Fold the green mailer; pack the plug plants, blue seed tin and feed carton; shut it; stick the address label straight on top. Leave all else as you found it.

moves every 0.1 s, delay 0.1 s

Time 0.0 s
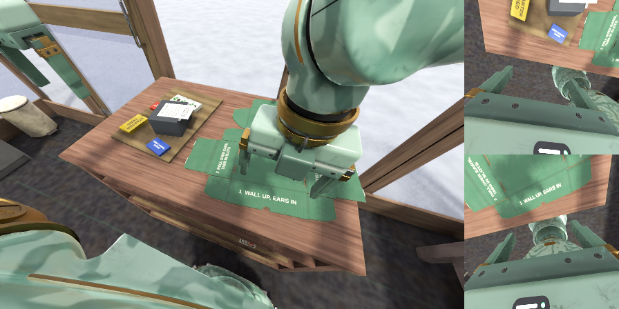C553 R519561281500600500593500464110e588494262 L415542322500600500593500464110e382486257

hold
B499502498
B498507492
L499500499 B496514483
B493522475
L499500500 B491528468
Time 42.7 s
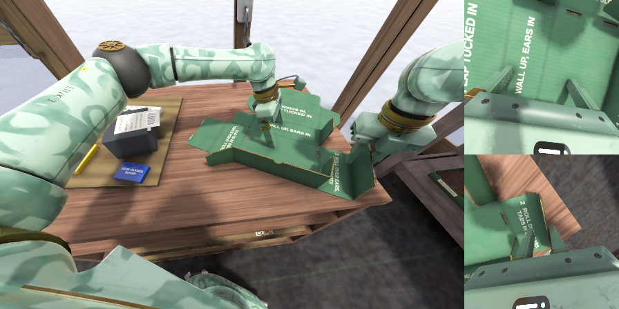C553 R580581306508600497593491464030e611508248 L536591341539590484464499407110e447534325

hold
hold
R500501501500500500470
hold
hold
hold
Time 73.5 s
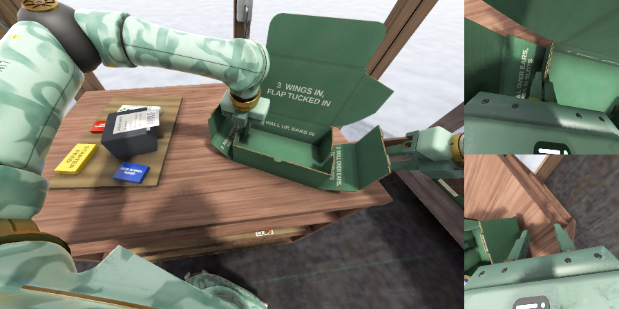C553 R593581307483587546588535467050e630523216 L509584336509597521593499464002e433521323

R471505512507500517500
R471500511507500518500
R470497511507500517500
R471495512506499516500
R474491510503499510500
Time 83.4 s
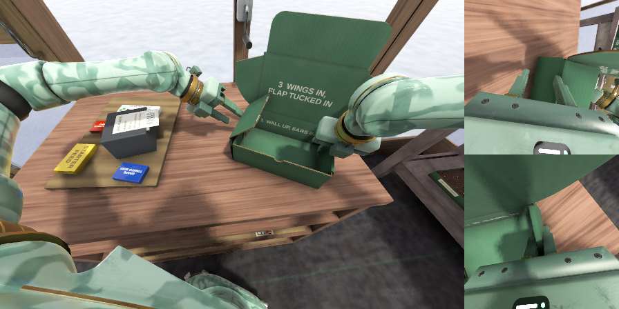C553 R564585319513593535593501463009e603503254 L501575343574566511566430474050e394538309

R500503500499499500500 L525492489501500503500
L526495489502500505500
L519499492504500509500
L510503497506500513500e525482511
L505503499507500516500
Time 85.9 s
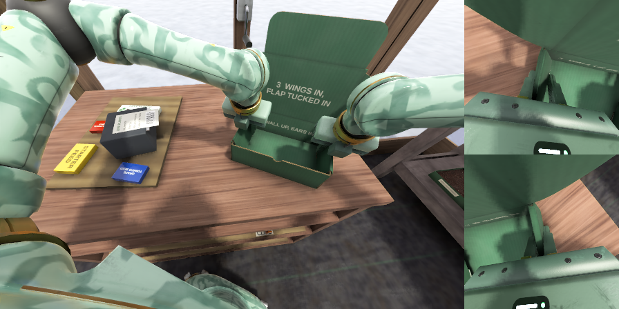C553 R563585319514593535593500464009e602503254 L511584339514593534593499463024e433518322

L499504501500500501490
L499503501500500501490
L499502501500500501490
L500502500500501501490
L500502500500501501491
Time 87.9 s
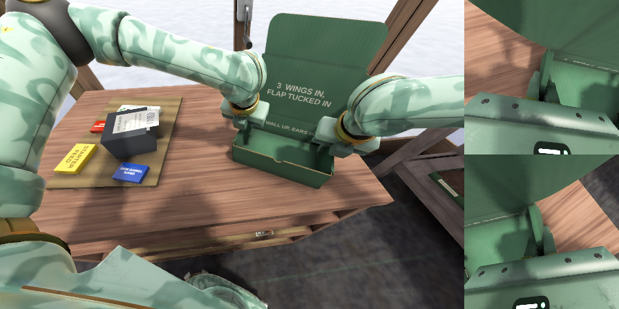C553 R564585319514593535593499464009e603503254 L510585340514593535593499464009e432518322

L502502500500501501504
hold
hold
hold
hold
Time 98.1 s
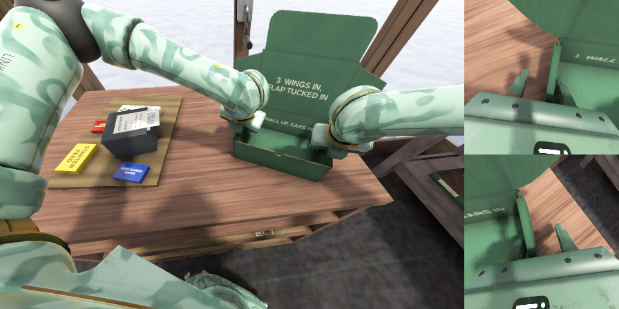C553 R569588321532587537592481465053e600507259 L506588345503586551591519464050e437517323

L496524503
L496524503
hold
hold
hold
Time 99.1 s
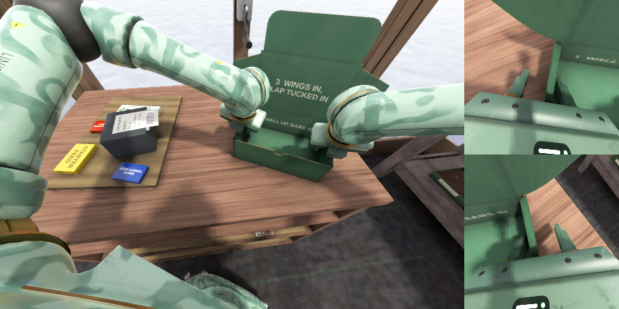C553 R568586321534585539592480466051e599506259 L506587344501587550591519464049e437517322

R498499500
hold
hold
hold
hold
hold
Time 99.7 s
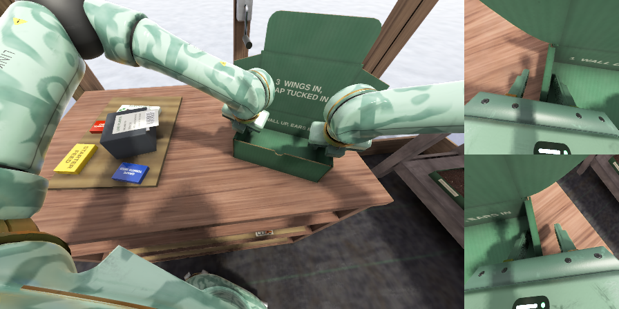C553 R568586322535585540591479465051e598505259 L507586345501585553591521465049e439515322

R500501499
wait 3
R500485500 L500486500500500500533
R500468500 L500471500
R499454499 L499457499500499500500
R500452499499499500500 L498452499
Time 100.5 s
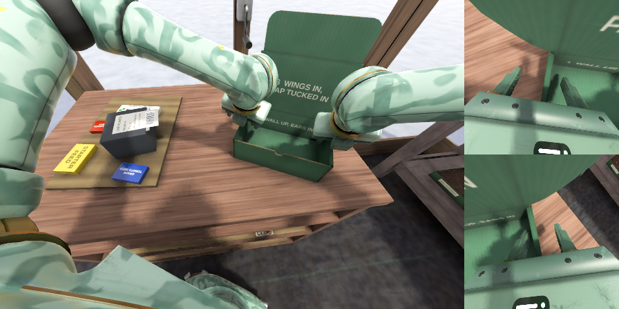C553 R568577322535585540591479465051e598502257 L507578345501585553591521465082e438512321

R503462498498495501500 L492456499498499500500
R506476496496491502500 L482465498496497500500
R508487494494488503500 L466480496494495499500
R509494493494486504500 L453493493491493499500
R510498493493485504500 L446499492489493498500
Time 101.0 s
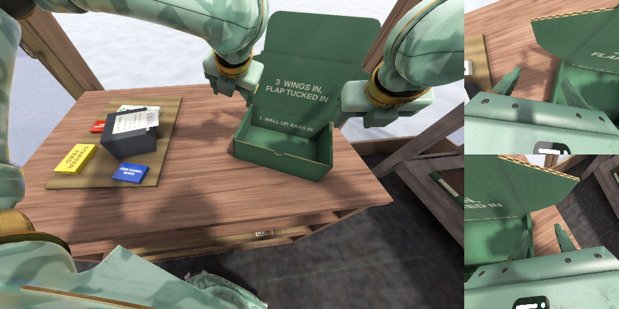C553 R570561320526589539596481481051e603496248 L496560343500588547593517468082e427501315

R511499492493484504500 L445500492489493499500
R510499491493483504500 L446501490490493499500
R511500491492483504500 L447502487491494499500
R511500491492484504500 L447503485492494500500
R510500492493484504500 L448504483493495500500
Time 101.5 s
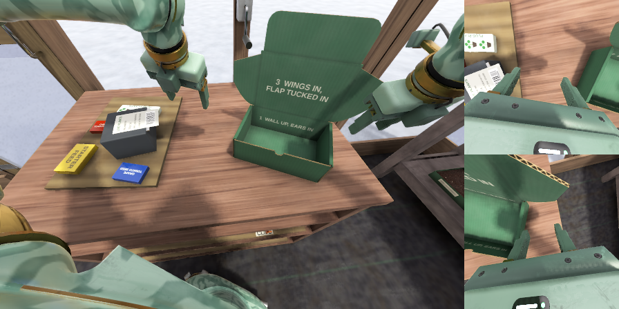C553 R576561315507595531598488513051e614504241 L467560337499595530597509477082e400506306

R511500492494483504500 L448504482494495500500e458531475
R512500493495483504500 L448504482494496500500e461536473
R512501494496483503500 L448505483494496500500e465534469
R512502494496482502500 L448504483494495500500e469534467
R513502495497482502500 L448504483493495500500
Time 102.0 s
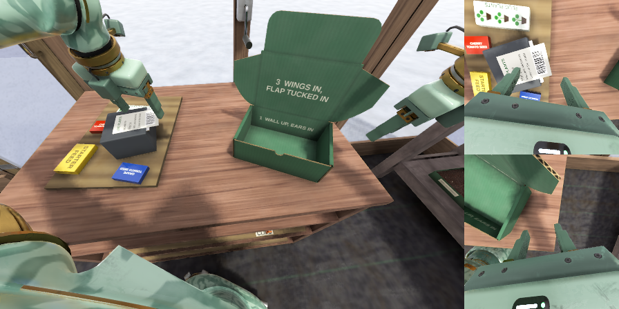C553 R583561312493597521589497545051e619510236 L440562328499598520598505483082e378522291

R514503497499482501500 L448504483493496500500
R514503498500482501500e504507498 L448503483494496500500e482529463
R513503498500482501500e504508498 L448504482494495500500e484521462
R513503498501482501500e503506499 L448504482493495501500e487512460
R514506499501481501500e504511498 L448505483493496501500e491505459
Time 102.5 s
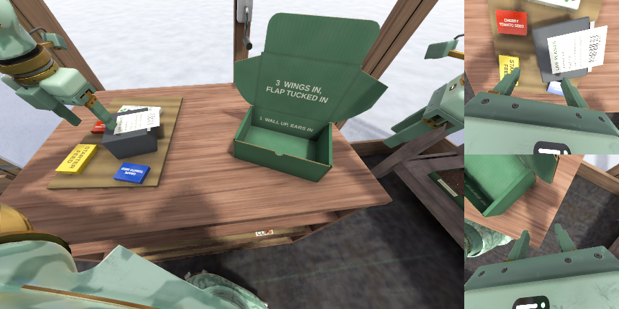C553 R590563311484597515569500572051e622516235 L413564318500600509600501490082e367540271

R515503499501481501500 L451506484494496500500e492499460
R515504498501482501500 L456511485495496500500e495497465
R514503498501482501500 L469524490496497501500e497499472
R513504498501483501500 L483535494e499503479
R508503500501489500500 L493525498
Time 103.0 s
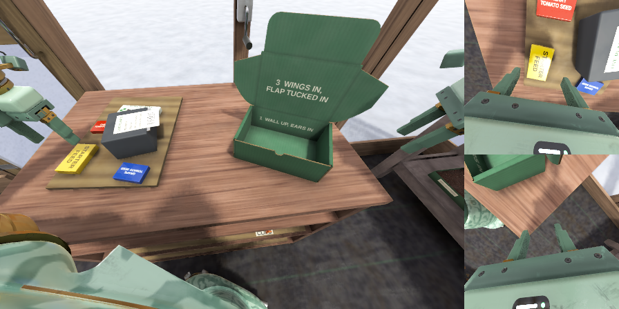C553 R598565310477597510540500592051e624520234 L391572311500600500600500496082e363541251

R503501500 L498509499
L500500499500500500500
hold
hold
hold
hold
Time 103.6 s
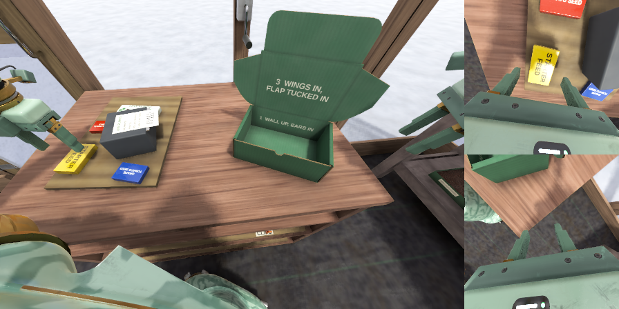C553 R599566310476597509534500594051e624522234 L390576311500600500600500496082e363541248

R500498499
L500499500
hold
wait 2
L500512501500500500489
L500523502
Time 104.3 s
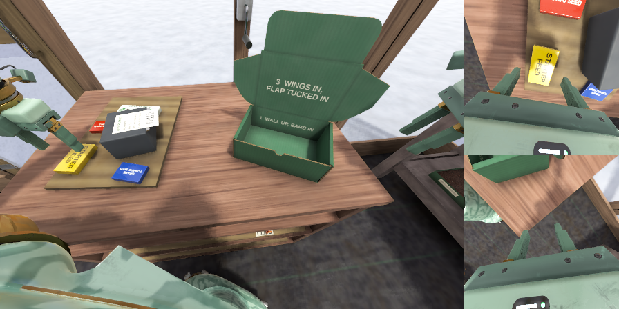C553 R599565310476597509534499594051e624521234 L390576311500600500600500496082e363541248

L500522502
L500516500
L500514499e501510498
L500513499
L500507500
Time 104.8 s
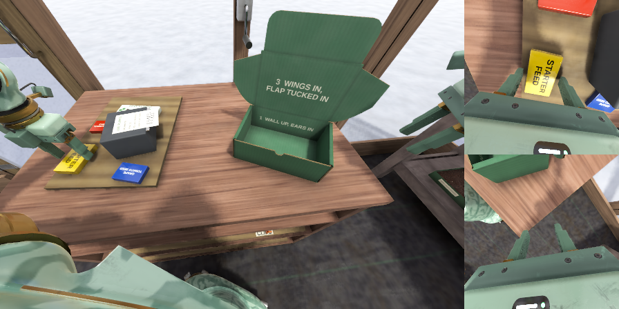C553 R599565310476597509534499594051e624521234 L391586312500600499600500496071e363546247

hold
hold
L500500499500500500496
hold
L500499500500500500496
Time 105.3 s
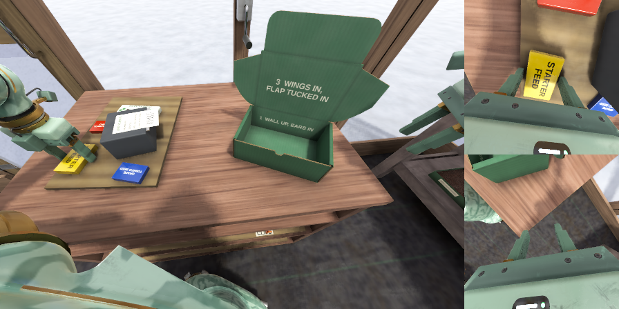C553 R599566310476597509534500594051e624521234 L391588312500600499600500496067e363547247

L500499500501500500496
hold
L500500499500500500496
hold
L500499500500500500496
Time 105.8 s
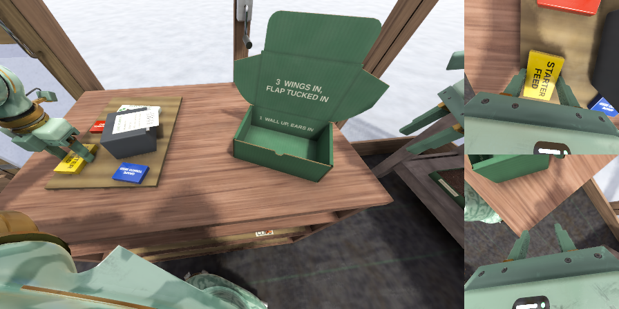C553 R599565310476597509534500594051e624521234 L391588312500600500600500496059e363547246

hold
L500499500500500500496
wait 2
L500497499
L500487499
L500474499
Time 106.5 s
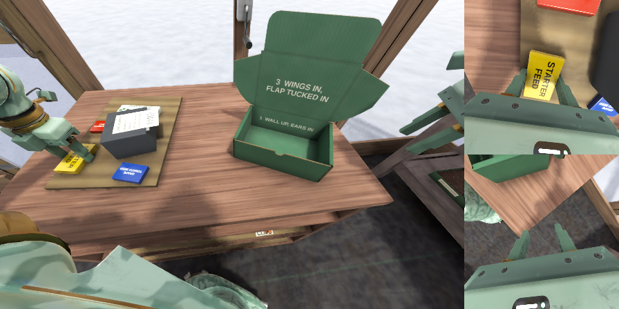C553 R599565310476597509534500594051e624521234 L391588312500600500600500496057e363547247

L499460500
L501452500
L507454502e500469512
L516462505e501471516
L531477509500502500500
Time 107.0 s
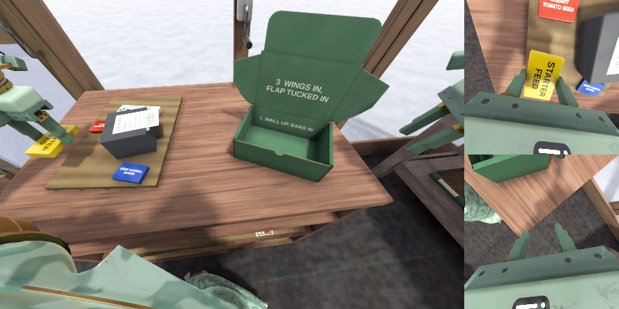C553 R599566310476597509534500594051e624521234 L392568312500600500600500496057e363535250

L544491514500504499500
L550498516500505499500
L551499516500504500500
L552498516501504500500
L552498516501504499500
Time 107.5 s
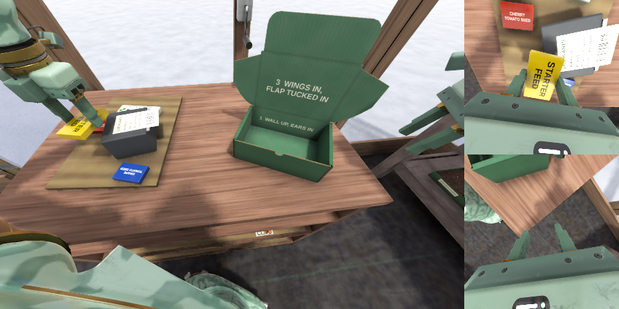C553 R599566310477597509534500594051e624522234 L414562320499600500600501490057e367531272

L552498516500504499500
L551498516500504500500e532503548
L551497516501504500500e533492541
L551497516501504500500e534487536
L551498516501504499500e538485533
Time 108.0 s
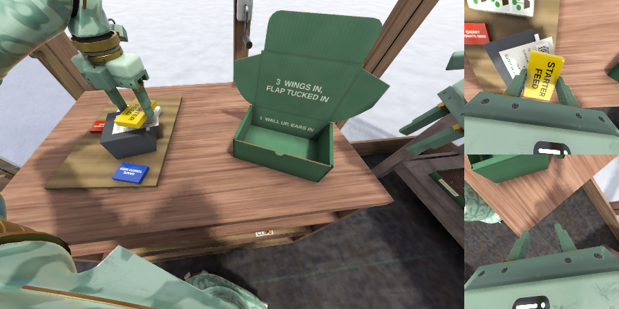C553 R599566310477597509534500594051e624521234 L442561329499600499598501483057e383533299

L551498516501504499500
L551498515501504499500
L551498514501504499500
L551499507501504499500
L551501498501503500500
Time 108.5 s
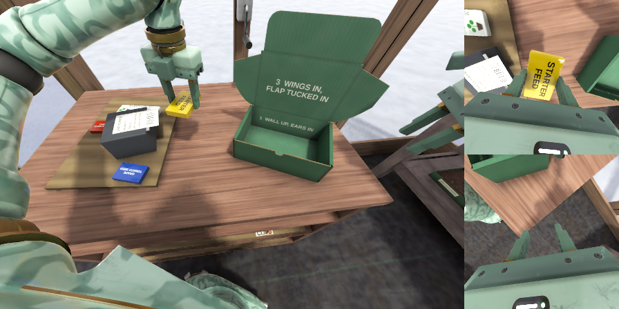C553 R599566310477597509534500594051e624521234 L470561338500600499597500475057e406528316

L551502491501502500500e543500514
L551502487500502499500
L551503485500502499500
L551503485501502499500
L551503485501502499500e547502503
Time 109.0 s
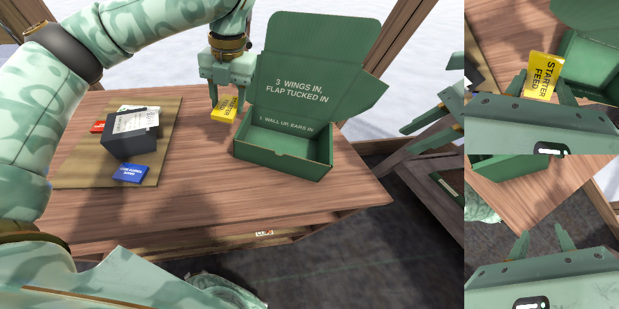C553 R599566310477597509534500594051e624521234 L498563333499600499596501471057e430527323

L551502485e548504500
L551503486500502499500
L551502485
L551502485501502499500
L547502486501502499500
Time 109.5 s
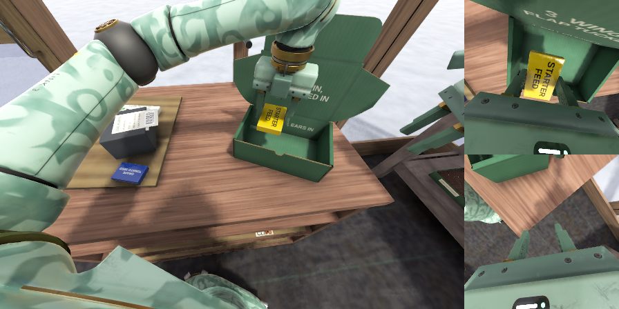C553 R599565310477597509534500594051e624521234 L526564325499600499595501467057e457527322

L529502492e528505490
L509500498
hold
hold
L500499500
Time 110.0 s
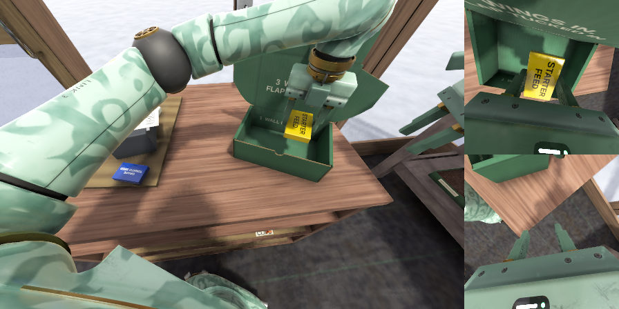C553 R599566310476597509534500594051e624521234 L539566322500600500594500466057e470528318

hold
L499510500
L499530500
L498545500
L498549500
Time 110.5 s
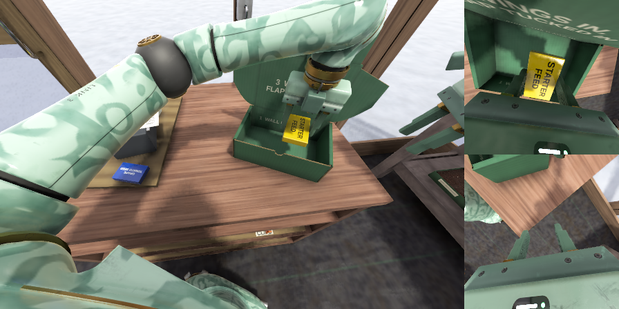C553 R599566310476597509534499594051e624521234 L539572322500600500594500466057e470532319

L498542500e496535499
L499528499
L500515499
L500505499
hold
